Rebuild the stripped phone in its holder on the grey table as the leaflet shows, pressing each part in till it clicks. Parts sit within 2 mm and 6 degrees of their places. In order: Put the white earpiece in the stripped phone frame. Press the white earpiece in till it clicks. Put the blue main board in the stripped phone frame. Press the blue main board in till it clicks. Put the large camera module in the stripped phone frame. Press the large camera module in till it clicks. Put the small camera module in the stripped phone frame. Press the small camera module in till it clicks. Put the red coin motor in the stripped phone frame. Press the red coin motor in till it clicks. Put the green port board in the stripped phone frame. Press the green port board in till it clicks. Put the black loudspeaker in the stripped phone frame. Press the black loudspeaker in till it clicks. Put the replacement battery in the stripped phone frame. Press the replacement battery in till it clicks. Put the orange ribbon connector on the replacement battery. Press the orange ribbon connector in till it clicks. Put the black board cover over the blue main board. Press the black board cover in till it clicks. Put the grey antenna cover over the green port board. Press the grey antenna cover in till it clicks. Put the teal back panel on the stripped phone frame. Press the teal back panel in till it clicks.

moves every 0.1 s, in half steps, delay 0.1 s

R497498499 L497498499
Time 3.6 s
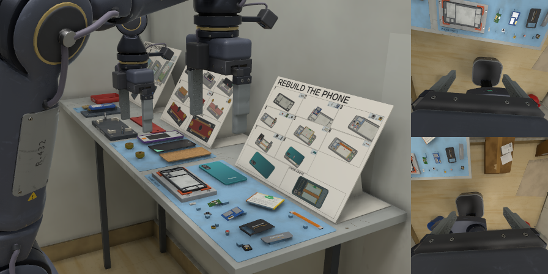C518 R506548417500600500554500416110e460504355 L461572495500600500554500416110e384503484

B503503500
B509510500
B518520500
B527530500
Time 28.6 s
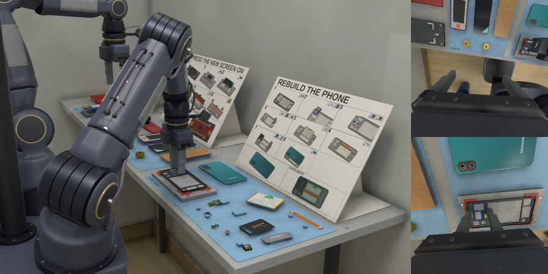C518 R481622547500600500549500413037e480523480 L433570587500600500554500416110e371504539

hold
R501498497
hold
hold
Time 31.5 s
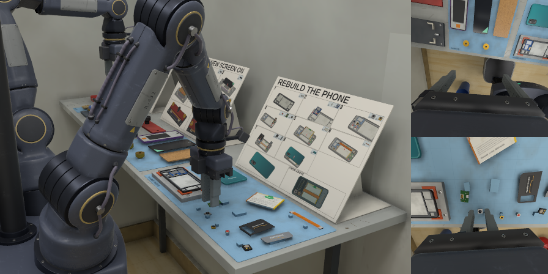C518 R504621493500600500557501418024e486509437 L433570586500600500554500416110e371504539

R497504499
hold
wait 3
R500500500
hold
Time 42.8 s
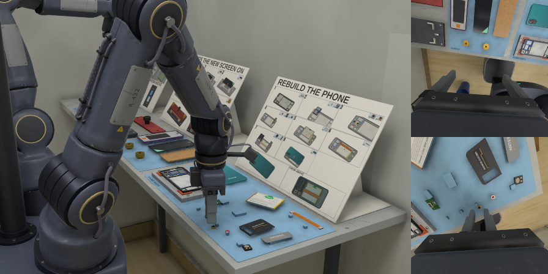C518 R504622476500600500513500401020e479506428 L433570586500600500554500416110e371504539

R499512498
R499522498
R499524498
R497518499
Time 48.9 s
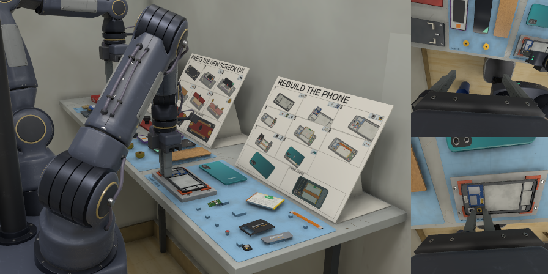C518 R473622541500600500551500414015e478520476 L433570587500600500554500416110e371504539

R511494506500504500485
R511494504
hold
hold
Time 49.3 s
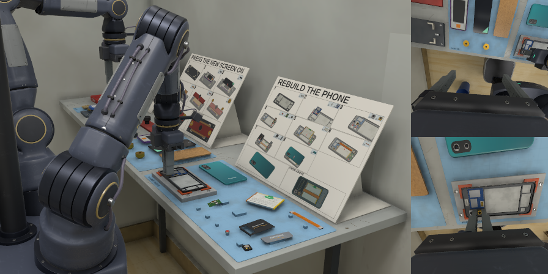C518 R474622542500600500549500413002e479520476 L433570587500600500554500416110e371504539

hold
R499502498
R499506498
R499508498
R498510496
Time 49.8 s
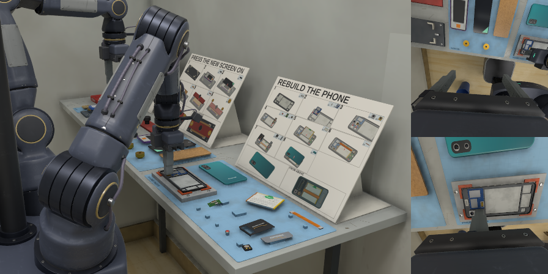C518 R474622542500600500549500413000e479520477 L433570587500600500554500416110e371504539

hold
R501510497
R501510497
hold
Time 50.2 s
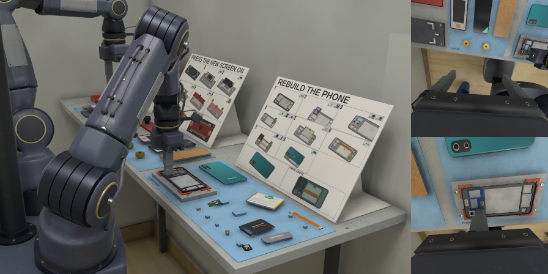C518 R474622542500600500549500413000e479520477 L433570586500600500554500416110e371504539

hold
R501490497
R501474493500500500520
R512468473
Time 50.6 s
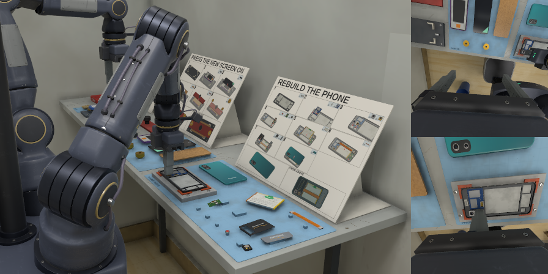C518 R475621542500600500549500413000e479520477 L433570587500600500554500416110e371504539

R525476446
R540484420
R549488405
R552490399
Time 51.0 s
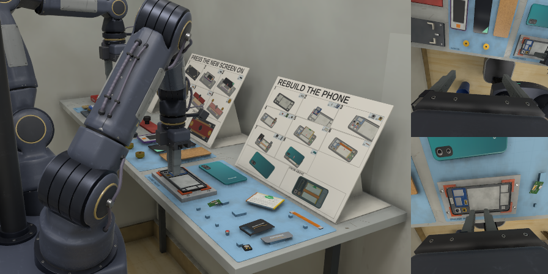C518 R480617530500600500549500413020e481515467 L433570586500600500554500416110e371504539

R553494396
R551496400
R551498400
R552500399
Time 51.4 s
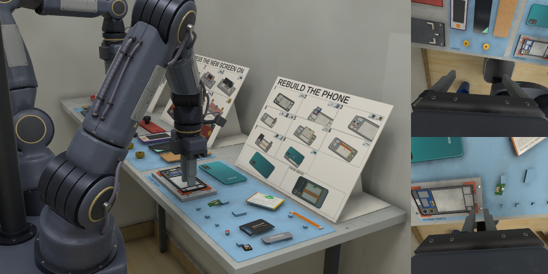C518 R491616510500600501549501413020e483510450 L433570586500600500554500416110e371504539

R552502397
R551502400
R551502400
R552504399
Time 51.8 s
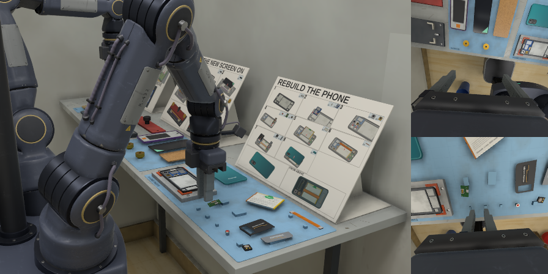C518 R502617489500600501549501413020e482507434 L433570586500600500554500416110e371504539

R550506403
R542508416
R531510436
R517514464
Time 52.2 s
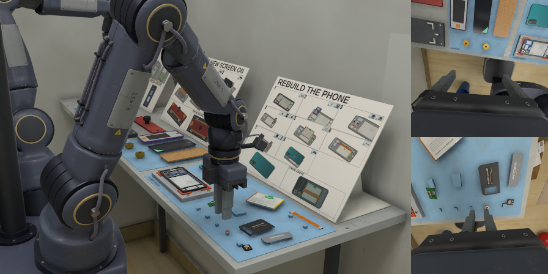C518 R512618471500600501549501413020e480506423 L433570586500600500554500416110e371504539

R505516487
R497512499
hold
hold
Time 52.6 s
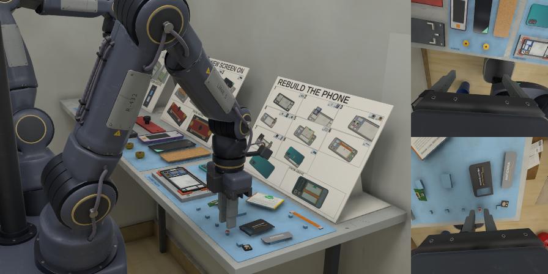C518 R513621468500600500549500413020e481507423 L433570586500600500554500416110e371504539

R499498498
R499500498
R499512498
R499522498
R499522498
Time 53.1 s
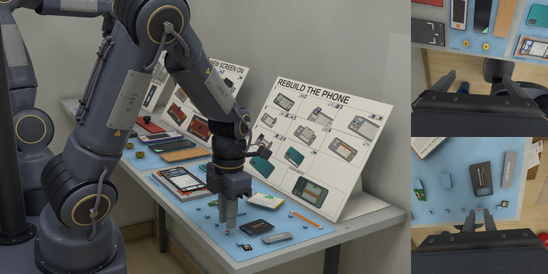C518 R513622468500600500549500413020e481507423 L433570586500600500554500416110e371504539

R500516500
R497508499
hold
hold
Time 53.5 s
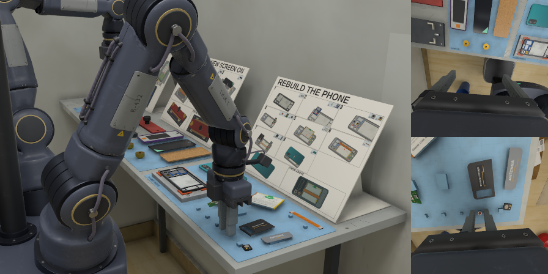C518 R513626468500600500549500413020e484508425 L433570586500600500554500416110e371504539

hold
R499498498499500498488
hold
hold
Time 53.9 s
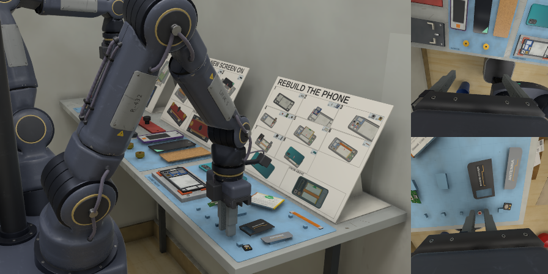C518 R513625468500600500549500413020e484508425 L433570586500600500554500416110e371504539

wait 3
R499500498500500500497
R500500500500500500506
hold
hold
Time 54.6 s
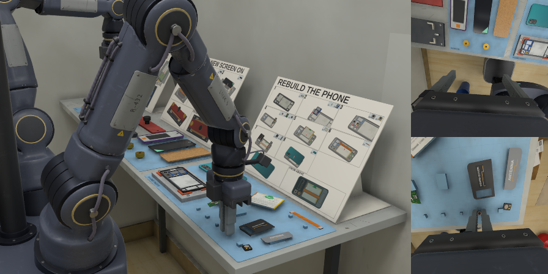C518 R513626468500600500549500413009e484508425 L433570586500600500554500416110e371504539

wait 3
R497486499
R496472502
R487466521
R473470544
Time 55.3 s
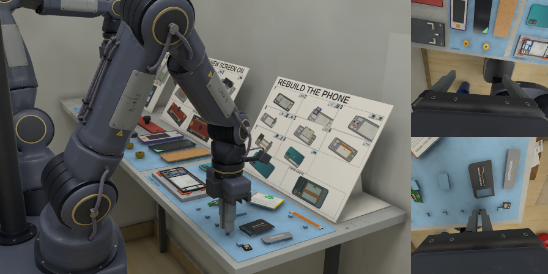C518 R513623468501600500549500413009e482507424 L433570586500600500554500416110e371504539

R461476571
R454482585e511504536
R450488591
R448490592
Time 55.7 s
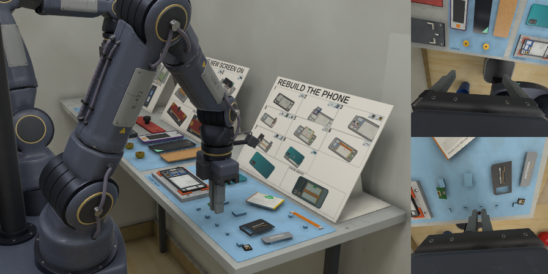C518 R506618481501600499549499413009e482507429 L433570586500600500554500416110e371504539

R445494595
R448498592
R448502596
R450504591
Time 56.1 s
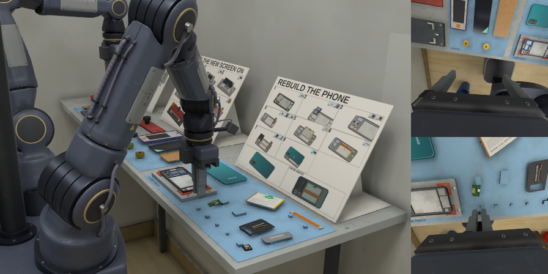C518 R496617501501600499549499413009e484509442 L433570586500600500554500416110e371504539

R456508575
R467510555
R484514529
R495516509
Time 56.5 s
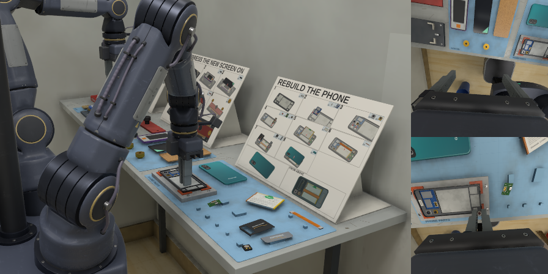C518 R487619517501600499549499413009e483512456 L433570587500600500554500416110e371504539

hold
R498504496
hold
hold
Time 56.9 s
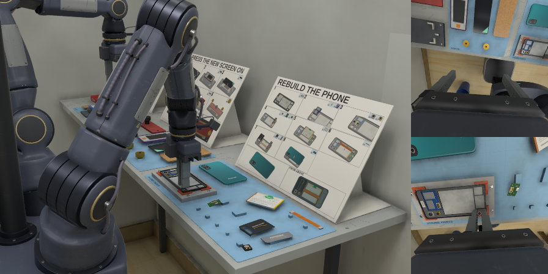C518 R486621519500600500549500413009e484513458 L433570586500600500554500416110e371504539

R501502497
R499506498
R498508496
R498504496501500502510
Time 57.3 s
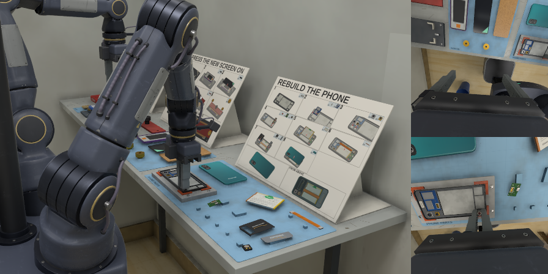C518 R486622519500600500549500413009e484513458 L433570586500600500554500416110e371504539

R499502498501500502506
hold
hold
hold
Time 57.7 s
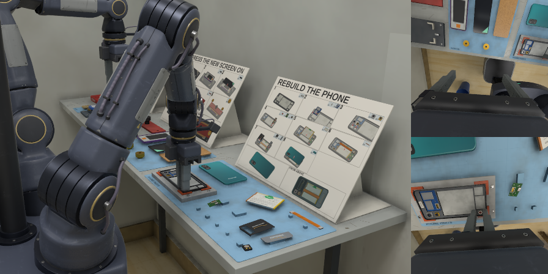C518 R486622519500600500549500413016e484513458 L433570586500600500554500416110e371504539

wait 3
R504498500
R506496504500500500485
R505496502
hold
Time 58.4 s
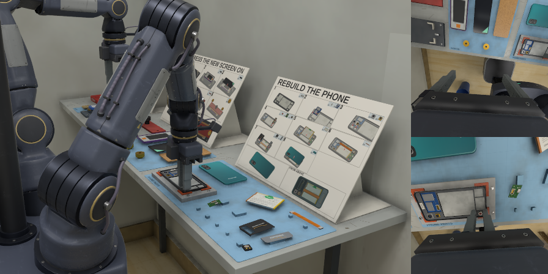C518 R487622519500600500549500413015e484514459 L433570586500600500554500416110e371504539

hold
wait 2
R499500498
R499502498
R499506498
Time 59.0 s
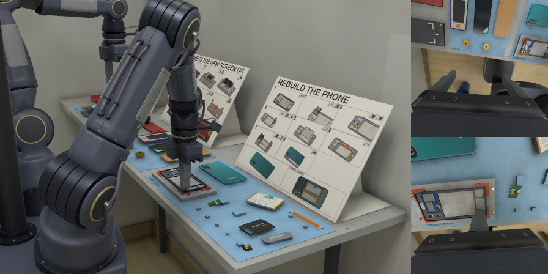C518 R487622519500600500549500413000e485514459 L433570586500600500554500416110e371504539

R499508498
R499510498
hold
R498510496
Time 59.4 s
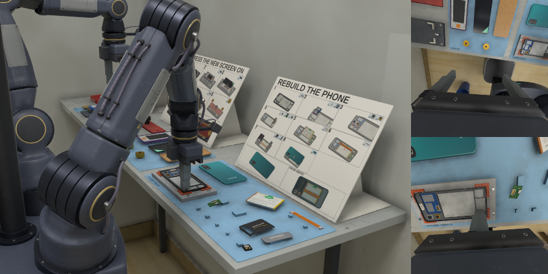C518 R487623519500600500549500413000e485514459 L433570586500600500554500416110e371504539

hold
hold
R498490496
R501474493501502497531
